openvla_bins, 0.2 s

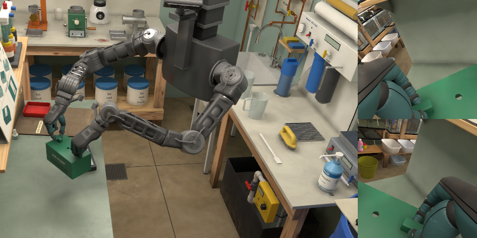R -511 76 1763, 7 91 41, -67 35 -66, 2, tips 16 35 123, 17 60 124, 7 45 63, -10 43 56. L -409 135 1691, -30 70 65, 66 -35 67, 2, tips 15 -34 124, 16 -59 126, 7 -45 64, -10 -42 56. Base. Camera 1342, 12 -83 -54

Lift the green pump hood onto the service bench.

123 149 100 130 114 118 0 128 128 128 128 128 128 128 128 128 128 128 128 128 146 106 128 115 119 1 128 128 128 128 128 128 128 128 128 128 128 128 128 128 128
